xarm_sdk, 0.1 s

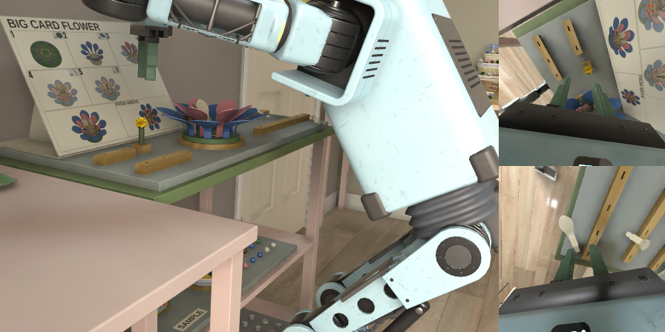R 328 -404 907, 11 8 -99, 82 55 14, 28. L 450 238 986, 3 3 -100, 81 -58 0, 42. Base. Camera -244 1119 1085, 44 -86 -25, -88 -47 5
right.set_servo_cartesian([327.7, -404.2, 907.0, 171.9, -0.4, 123.6])
right.set_gripper_position(219)
left.set_servo_cartesian([450.1, 238.2, 986.2, 179.9, -2.3, 54.2])
left.set_gripper_position(322)
base.move(0.0, 0.0, 0.0)

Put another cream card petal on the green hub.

right.set_servo_cartesian([322.9, -421.2, 888.8, 171.1, 0.4, 128.1])
left.set_servo_cartesian([454.1, 266.1, 987.8, 179.9, -0.9, 54.3])
